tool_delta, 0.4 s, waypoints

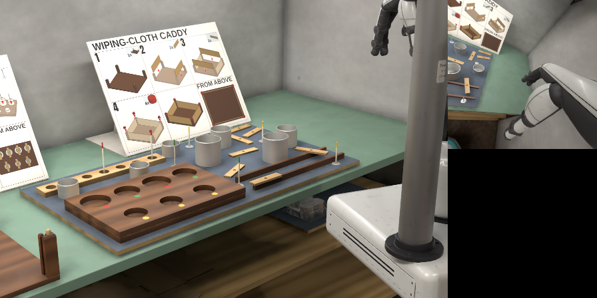R 402 361 1639, 0 100 0, -34 0 94, 136, tips 21 -16 175, 34 149 177, 9 149 178, -14 57 94, -30 55 85. Base. Camera 1413, 0 34 94, 100 1 0

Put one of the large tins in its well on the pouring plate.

R533508478500500500476t500518502i500482501m500485500r500500500l500500500 B500500500
